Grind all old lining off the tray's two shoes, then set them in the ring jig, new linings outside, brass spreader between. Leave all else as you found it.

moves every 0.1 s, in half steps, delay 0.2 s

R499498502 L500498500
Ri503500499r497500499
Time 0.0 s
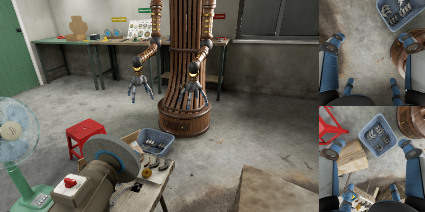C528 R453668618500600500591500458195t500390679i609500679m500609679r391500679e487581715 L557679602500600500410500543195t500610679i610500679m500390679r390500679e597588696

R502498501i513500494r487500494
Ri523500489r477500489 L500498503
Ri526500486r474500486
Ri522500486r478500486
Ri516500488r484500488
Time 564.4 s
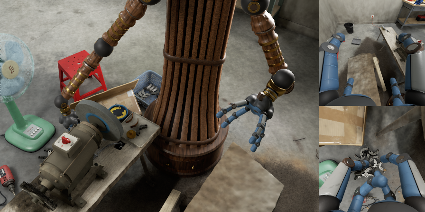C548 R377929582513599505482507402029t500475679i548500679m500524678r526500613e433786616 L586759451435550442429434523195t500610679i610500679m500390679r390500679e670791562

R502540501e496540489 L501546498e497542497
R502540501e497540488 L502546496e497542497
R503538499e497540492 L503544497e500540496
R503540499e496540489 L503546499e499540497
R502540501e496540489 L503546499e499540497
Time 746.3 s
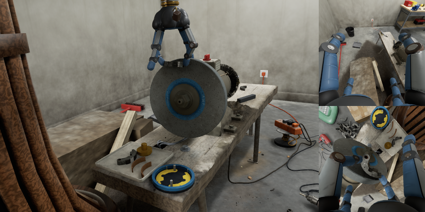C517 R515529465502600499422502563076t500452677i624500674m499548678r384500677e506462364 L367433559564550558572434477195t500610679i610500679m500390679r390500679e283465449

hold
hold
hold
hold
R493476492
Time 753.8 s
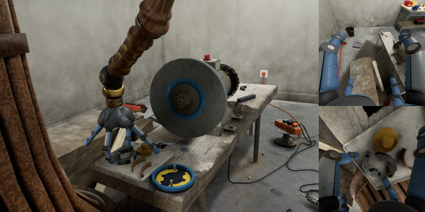C517 R461608455500600500467500406106t500437679i646500657m500563678r354500658e510469396 L367433559564550558572434477195t500610679i610500679m500390679r390500679e283465449

hold
hold
hold
R504502502500510500500
R509502500500520500500
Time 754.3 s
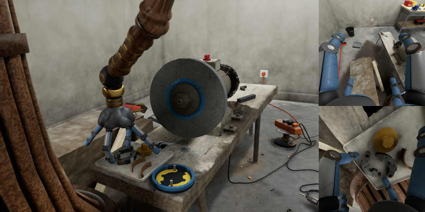C517 R461608455500600500467500406106t500437679i646500657m500563678r354500658e510469396 L367433559564550558572434477195t500610679i610500679m500390679r390500679e283465449

R512502499498522499500
R511502500498522499500
R511502500500522500500
R509502500500520500500
R506502501500512500500
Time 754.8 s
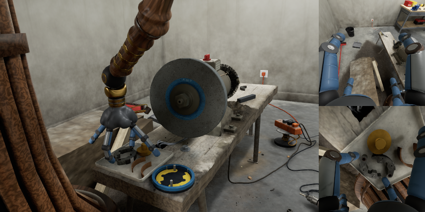C517 R464608455500600500451500413106t500437679i646500657m500563678r354500658e508469392 L367433559564550558572434477195t500610679i610500679m500390679r390500679e283465449

hold
hold
hold
hold
hold
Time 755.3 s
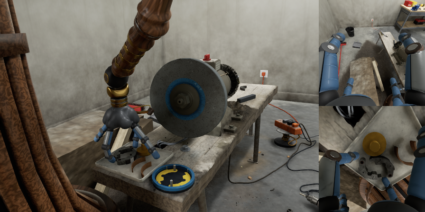C517 R465608455500600500444500417106t500437679i646500657m500563678r354500658e507469391 L367433559564550558572434477195t500610679i610500679m500390679r390500679e283465449

hold
hold
hold
hold
hold
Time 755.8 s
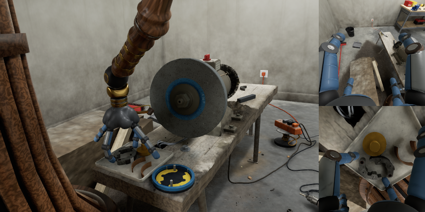C517 R465608455500600500444500417106t500437679i646500657m500563678r354500658e507469391 L367433559564550558572434477195t500610679i610500679m500390679r390500679e283465449

hold
hold
hold
hold
hold
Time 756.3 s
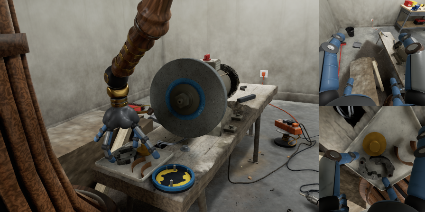C517 R465608455500600500444500417106t500437679i646500657m500563678r354500658e507469391 L367433559564550558572434477195t500610679i610500679m500390679r390500679e283465449

hold
hold
hold
hold
hold
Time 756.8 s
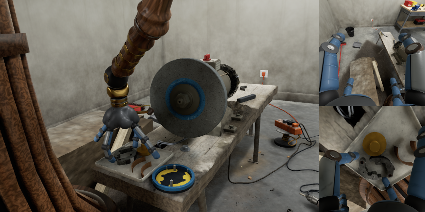C517 R465608455500600500444500417106t500437679i646500657m500563678r354500658e507469391 L367433559564550558572434477195t500610679i610500679m500390679r390500679e283465449

hold
hold
hold
R497502501t500503500m500497500
Rt500505500m500496500
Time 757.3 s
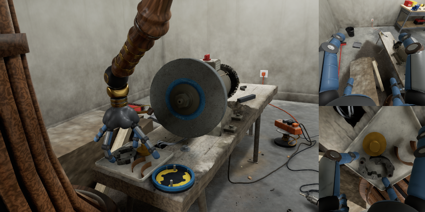C517 R465608455500600500444500417106t500437679i646500657m500563678r354500658e507469391 L367433559564550558572434477195t500610679i610500679m500390679r390500679e283465449

R498502499
Rt500505500m500496500
Rt500505500m500496500
Rt500501500m500496500
Rt500498500m500496500
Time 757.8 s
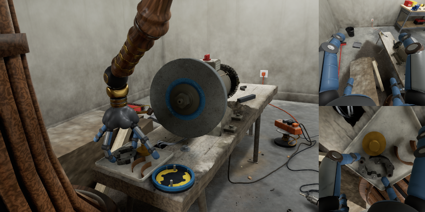C517 R465608454500600500444500417096t500443679i646500657m500559678r354500658e507469391 L367433559564550558572434477195t500610679i610500679m500390679r390500679e283465449

Rt500501500m500500501
Rt500512497i497500503m500485496r503500503
Rt500524493i493500506m500470490r507500506
Rt500530489m500459483r507500506
Ri492500506r508500506
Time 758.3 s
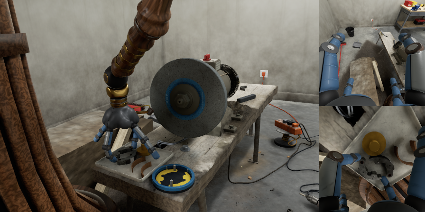C517 R465608454500600500444500417089t500446678i645500658m500555678r355500659e507469391 L367433559564550558572434477195t500610679i610500679m500390679r390500679e283465449

Rt500529490i492500506m500459484r508500506
Ri492500506r508500506
Ri492500505r508500505
Ri492500505r508500505
Ri492500505r508500505
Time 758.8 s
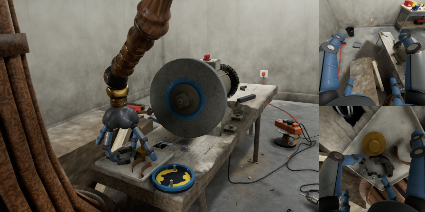C517 R465608454500600500444500417087t500447678i633500668m500554678r367500668e507469391 L367433559564550558572434477195t500610679i610500679m500390679r390500679e283465449

R499502502i492500505r508500505
Ri492500504
hold
hold
Ri496500502
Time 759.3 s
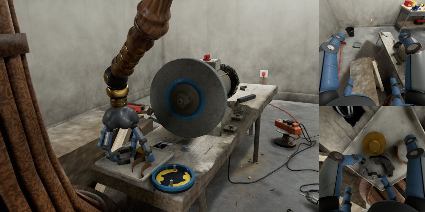C517 R465608454500600500444500417087t500447678i621500675m500554678r378500675e507469391 L367433559564550558572434477195t500610679i610500679m500390679r390500679e283465449

Rt500516495i498500501m500476493
Rt500501500i501500500m500497500
Rt500499500m500501500
Rt500499500m500501500
Rt500499500m500502500
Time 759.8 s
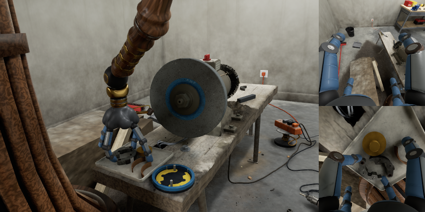C517 R465608454500600500444500417090t500446678i619500676m500555679r379500675e507469391 L367433559564550558572434477195t500610679i610500679m500390679r390500679e283465449

Rt500498500m500502500
Rt500494500i510500494m500505500r491500494
Ri515500491r486500491
Ri520500487m500503500r485500490
Ri516500489m500501500r484500489
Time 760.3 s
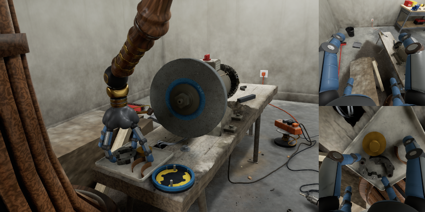C517 R465608454500600500444500417100t500440679i627500671m500560679r373500671e507469391 L367433559564550558572434477195t500610679i610500679m500390679r390500679e283465449

Ri511500491r488500490
Ri506500494r491500493
R497502501500502500500i504500496r495500496
hold
R496502500498502499500
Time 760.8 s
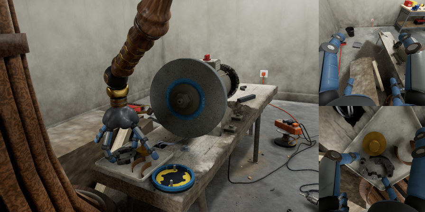C517 R465608454500600500444500417102t500439678i643500660m500561679r355500659e507469391 L367433559564550558572434477195t500610679i610500679m500390679r390500679e283465449

R496502500498504499500
R496502500
hold
hold
hold
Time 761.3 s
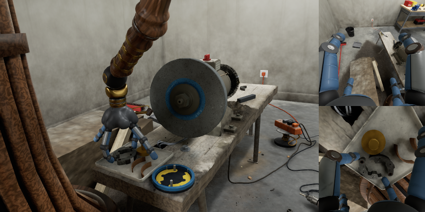C517 R464608454500600499442499418102t500439678i646500658m500561679r354500658e506470391 L367433559564550558572434477195t500610679i610500679m500390679r390500679e283465449

hold
hold
R502502501
hold
hold
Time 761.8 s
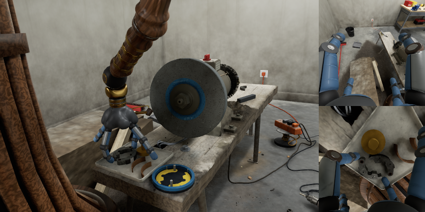C517 R464608454500600499442499418102t500439678i646500658m500561679r354500658e506470391 L367433559564550558572434477195t500610679i610500679m500390679r390500679e283465449

hold
hold
hold
hold
hold
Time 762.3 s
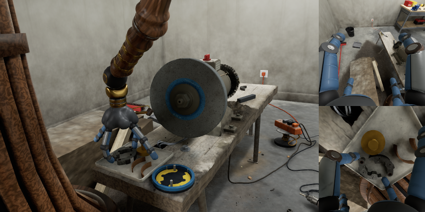C517 R464608454500600499442499418102t500439678i646500658m500561679r354500658e506470391 L367433559564550558572434477195t500610679i610500679m500390679r390500679e283465449

hold
Rt500504500m500495500
R497502503
Rt500504500
R499502502t500504500m500496500
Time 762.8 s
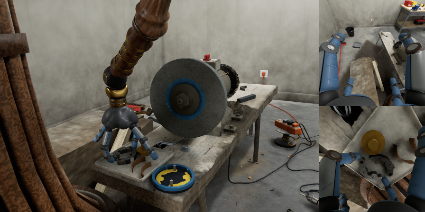C517 R464608454500600499442499418099t500441679i646500658m500560679r354500658e506470391 L367433559564550558572434477195t500610679i610500679m500390679r390500679e283465449

Rt500499500m500496500
Rm500496500
Rt500505499i499500501m500492498
Rt500518495i495500504m500477493r504500503
Rt500529491i492500506m500464486r507500506
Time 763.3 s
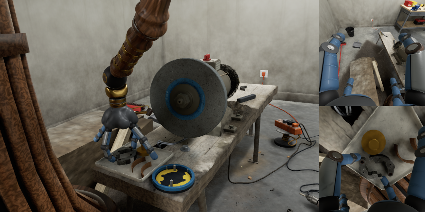C517 R464608454500600499442499418092t500442679i646500658m500554679r354500658e506470391 L367433559564550558572434477195t500610679i610500679m500390679r390500679e283465449

Rt500530490i492500506m500460484r508500506
Rt500529490i492500506m500459483r508500506
Ri492500506r508500506
Ri492500505r508500505
Ri492500505r508500505
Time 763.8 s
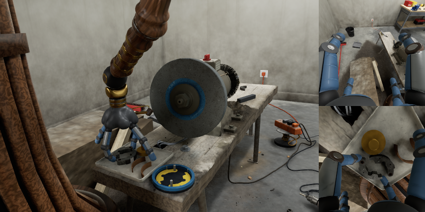C517 R464608454500600499442499418088t500446678i635500666m500553678r365500666e506470391 L367433559564550558572434477195t500610679i610500679m500390679r390500679e283465449

Ri492500505r508500505
Ri493500504r508500505
Ri493500504r509500505
Ri493500504r508500504
hold
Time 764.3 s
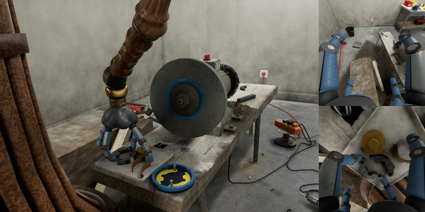C517 R464608454500600499442499418088t500446678i624500672m500553678r375500673e506470391 L367433559564550558572434477195t500610679i610500679m500390679r390500679e283465449

Ri494500503r505500502
hold
hold
hold
hold
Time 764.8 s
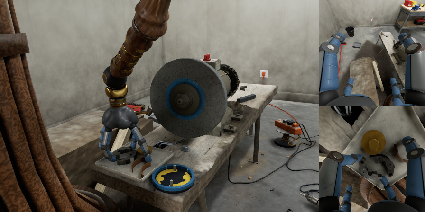C517 R464608454500600499442499418088t500446678i616500676m500553678r384500677e506470391 L367433559564550558572434477195t500610679i610500679m500390679r390500679e283465449

hold
hold
hold
hold
hold
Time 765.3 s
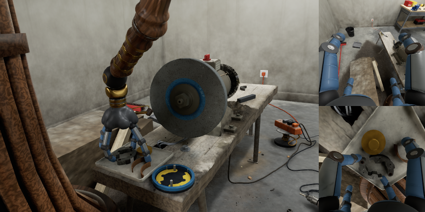C517 R464608454500600499442499418088t500446678i616500677m500553678r384500677e506470391 L367433559564550558572434477195t500610679i610500679m500390679r390500679e283465449

hold
hold
hold
hold
hold
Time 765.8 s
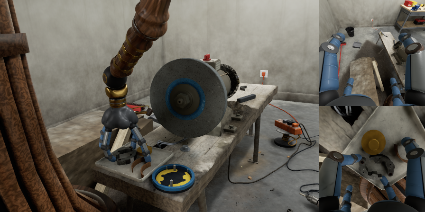C517 R464608454500600499442499418088t500446678i616500677m500553678r384500677e506470391 L367433559564550558572434477195t500610679i610500679m500390679r390500679e283465449

hold
hold
hold
hold
hold
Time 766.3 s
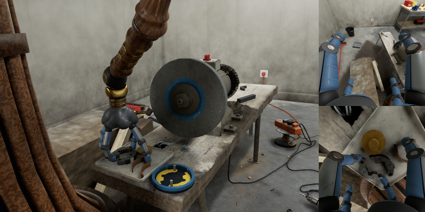C517 R464608454500600499442499418088t500446678i616500677m500553678r384500677e506470391 L367433559564550558572434477195t500610679i610500679m500390679r390500679e283465449

hold
hold
hold
R499482502
R498460499
